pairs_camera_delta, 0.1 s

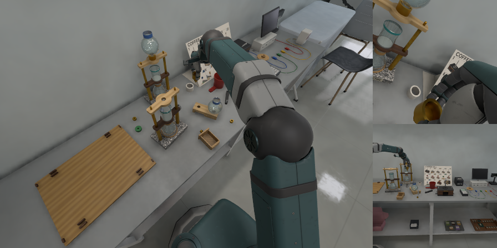R 44 -234 710, 0 54 84, -21 -83 52, 30, tips 15 23 124, 21 67 125, 4 68 126. Base. Head 50 57. Camera 788, 0 -54 -84

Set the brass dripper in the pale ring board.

position x=-10 y=-20 z=-50 rotation rx=-0.5 ry=-0.3 rz=-0.6 grip=-15 thumb thumb_x=+3 thumb_y=+29 thumb_z=-9 index index_x=-1 index_y=-19 index_z=-6 middle middle_x=+0 middle_y=-10 middle_z=-3 | base forward=+0 left=+0 turn_left=+0.0
